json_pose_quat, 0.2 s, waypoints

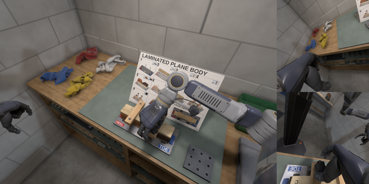R 374 -53 139, 0 0 -100, -59 81 0, 55, tips 18 9 124, 24 79 125, 6 79 125, -10 40 66, -21 39 60. L 393 459 181, 0 0 -100, -100 0 0, 44, tips 15 -6 124, 15 -87 125, 6 -44 74, -10 -40 66, -21 -39 59. Base. Head 0 46. Camera 114 1 641, 69 0 -72, 0 -100 0
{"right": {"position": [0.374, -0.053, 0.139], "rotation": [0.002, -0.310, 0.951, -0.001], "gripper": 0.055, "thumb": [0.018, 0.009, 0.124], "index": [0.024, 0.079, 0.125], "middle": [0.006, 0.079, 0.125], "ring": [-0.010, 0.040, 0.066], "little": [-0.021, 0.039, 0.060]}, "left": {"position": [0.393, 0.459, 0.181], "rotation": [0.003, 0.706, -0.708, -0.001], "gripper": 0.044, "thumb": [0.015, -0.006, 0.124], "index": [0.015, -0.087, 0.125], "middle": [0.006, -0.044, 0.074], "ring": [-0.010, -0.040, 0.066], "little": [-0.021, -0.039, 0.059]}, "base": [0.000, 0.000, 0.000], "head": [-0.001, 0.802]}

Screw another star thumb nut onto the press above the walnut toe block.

{"right": {"position": [0.373, -0.053, 0.139], "rotation": [0.001, -0.309, 0.951, -0.001], "gripper": 0.039, "thumb": [0.019, 0.016, 0.124], "ring": [-0.010, 0.040, 0.065], "little": [-0.022, 0.039, 0.059]}, "left": {"position": [0.393, 0.459, 0.182], "index": [0.015, -0.087, 0.126], "ring": [-0.010, -0.040, 0.065]}}
